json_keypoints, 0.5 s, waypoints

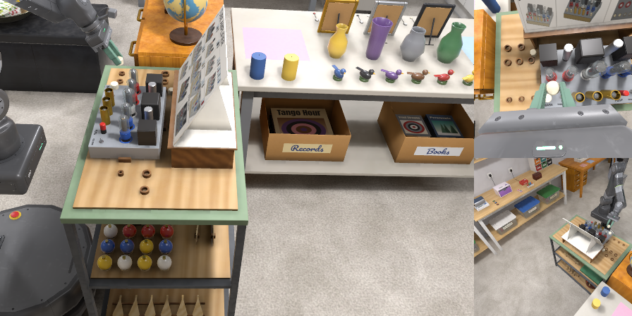R 414 268 205, 50 1 -86, 2 -100 0, 27. Base. Camera 713 -1134 1068, 7 73 -68, 100 -3 7
{"arm": {"points": [354.1, 266.6, 309.1, 414.0, 290.8, 205.4, 414.8, 244.2, 205.4]}, "base": [0.0, 0.0, 0.000]}

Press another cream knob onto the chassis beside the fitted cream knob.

{"arm": {"points": [323.9, 245.0, 229.4, 383.6, 262.8, 125.4, 384.1, 228.5, 125.5]}}
